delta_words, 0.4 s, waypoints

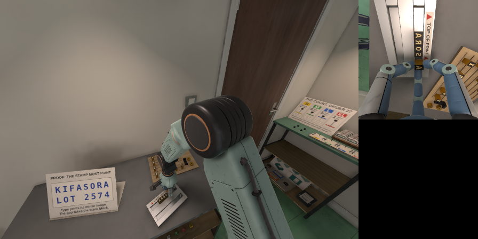R -55 662 355, -1 100 -1, -20 1 98, 13, tips 0 -16 146, 17 10 146, -7 4 146. Base. Camera 726, 0 52 85, 100 0 0

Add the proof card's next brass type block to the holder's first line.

R left 1 down 5 near 1 cw 1 tipright 1 close 13t500509496i488491493m510494493 B500500500
